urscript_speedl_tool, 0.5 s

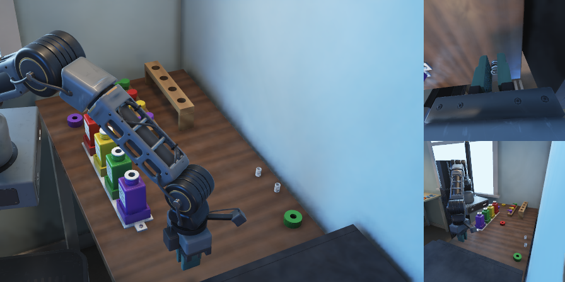R -6 886 742, 1 100 -1, 45 -1 -89, 13. Base. Camera 1728, 3 62 79, 100 -5 0

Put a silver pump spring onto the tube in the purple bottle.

speedl(in_tool([-0.020, -0.196, -0.118, 0.00, 0.00, 0.00]), a=5)
rq_move(230)
set_base([0.000, 0.000, 0.000])
